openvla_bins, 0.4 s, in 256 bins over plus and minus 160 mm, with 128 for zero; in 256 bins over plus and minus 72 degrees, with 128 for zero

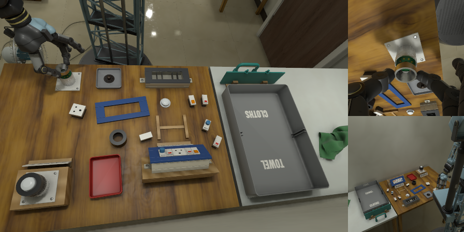R -413 -181 720, 14 51 85, 27 -85 46, 39, tips 0 -33 176, 30 95 176, 0 30 178, -30 96 176. Camera 719, 16 -43 -89

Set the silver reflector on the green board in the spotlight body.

127 131 134 129 128 128 40 128 128 128 128 131 126 128 128 128 128 132 126
